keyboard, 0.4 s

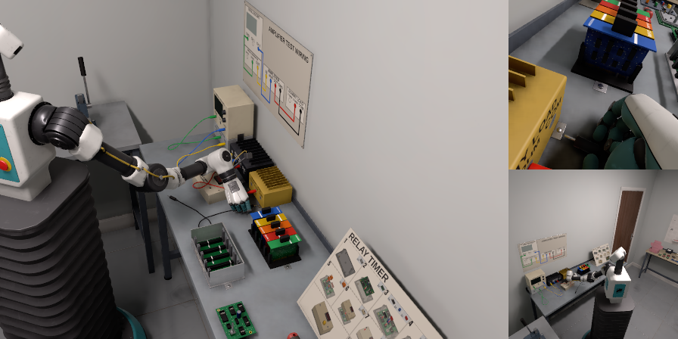R 11 1212 1434, 32 94 11, 30 0 -95, 8, tips 18 31 105, 18 63 107, 6 43 74, -10 40 66, -21 39 59. Base. Camera 1207, 2 58 81, 100 -3 0

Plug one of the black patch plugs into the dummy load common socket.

> f1 x7 thumb 0 7 -3 index 1 -7 -3 middle 0 0 -3 ring 0 0 -4 little 1 1 -4
